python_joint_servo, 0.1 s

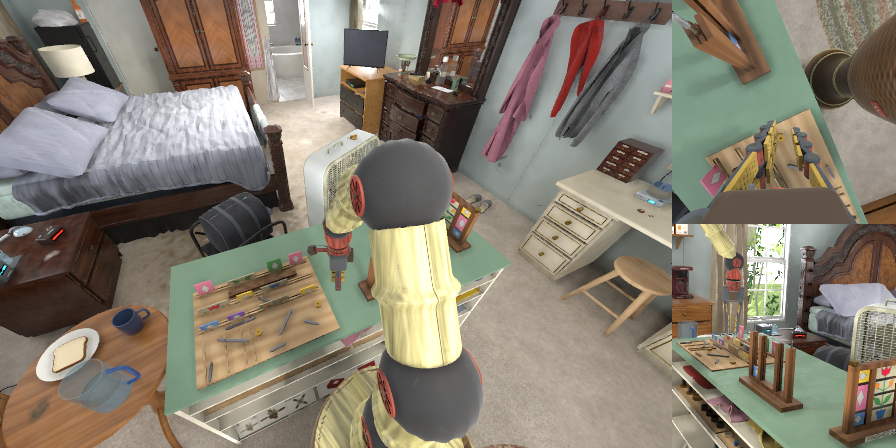R joints 25 3 28 113 0 37 104, 428 -184 192, -1 0 -100, -78 62 1, 24. Torso joints 294. Base. Camera 40 137 950, 56 -45 -69, -63 -78 0
arm.servo_j([0.433, 0.045, 0.487, 1.978, -0.007, 0.638, 1.817])
arm.gripper.move(0.024)
torso.move(0.294)
base.move(0.000, 0.000, 0.000)

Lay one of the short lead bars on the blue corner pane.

arm.servo_j([0.356, 0.089, 0.523, 2.004, 0.008, 0.525, 1.951])
torso.move(0.293)
